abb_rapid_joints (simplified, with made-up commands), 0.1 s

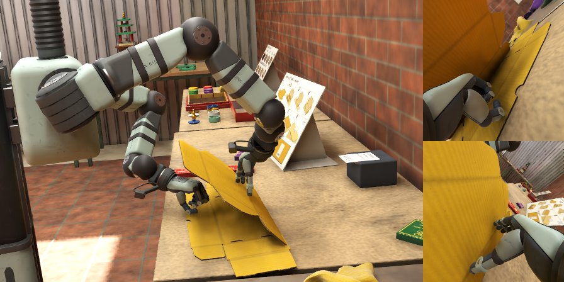R joints 115 -5 -11 84 -58 -23 -54, 476 -75 87, -17 3 -98, 9 100 1, 81, tips 13 -10 103, 18 90 104, 3 90 105, -11 90 102. L joints 69 23 36 121 -65 51 -130, 370 -15 11, 35 -28 -89, -69 56 -45, 0, tips 14 -27 89, 17 -28 64, 5 -36 62, -9 -34 56. Torso joints 743. Base. Camera 56 -1273 537, 26 93 -25, 95 -29 -7
T_ROB_R: MoveAbsJ [114.9,-5.0,-11.3,84.3,-57.6,-23.4,-53.9], v10, fine, tool0;
T_ROB_R: g_MoveTo 80.6;
T_ROB_R: Set_thumb [12.9,-10.4,103.1];
T_ROB_R: Set_index [17.8,89.9,103.9];
T_ROB_R: Set_middle [3.2,89.9,105.5];
T_ROB_R: Set_ring [-10.5,90.3,102.1];
T_ROB_L: MoveAbsJ [69.5,23.0,35.9,121.2,-65.2,50.6,-130.5], v10, fine, tool0;
T_ROB_L: g_MoveTo 0.0;
T_ROB_L: Set_thumb [13.9,-26.6,89.1];
T_ROB_L: Set_index [16.6,-28.0,63.9];
T_ROB_L: Set_middle [5.3,-36.2,62.1];
T_ROB_L: Set_ring [-8.7,-34.1,55.7];
Set_torso [742.5];
Set_base [0.0,0.0,0.0];

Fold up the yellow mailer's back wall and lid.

T_ROB_R: MoveAbsJ [112.5,-7.0,-11.1,85.0,-51.8,-14.5,-53.4], v300, fine, tool0;
T_ROB_R: Set_index [17.9,89.1,104.8];
T_ROB_R: Set_middle [3.2,89.8,105.5];
T_ROB_R: Set_ring [-10.6,89.9,102.2];
T_ROB_L: MoveAbsJ [68.1,22.6,35.6,118.6,-65.9,48.9,-130.3], v150, fine, tool0;
T_ROB_L: g_MoveTo 0.3;
T_ROB_L: Set_thumb [14.1,-24.5,90.1];
T_ROB_L: Set_index [16.5,-28.0,64.0];
T_ROB_L: Set_middle [4.6,-36.3,62.4];
T_ROB_L: Set_ring [-8.7,-34.1,55.8];
Set_base [-0.2,0.1,0.0];
